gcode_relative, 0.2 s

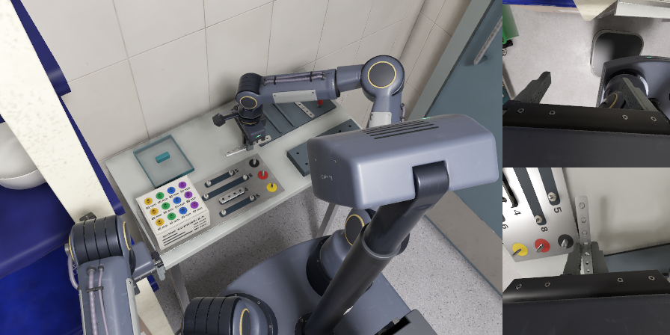R 497 -136 915, 0 0 -100, 100 -9 0, 15. L 191 312 1124, 0 0 -100, 0 -100 0, 110. Base. Camera -126 276 1944, 45 -31 -84, -52 -85 4

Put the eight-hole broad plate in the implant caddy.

T1 G91 G1 X-28.2 Y46.6 Z1.7 A-0.2 B-0.1 C2.5 S0.0
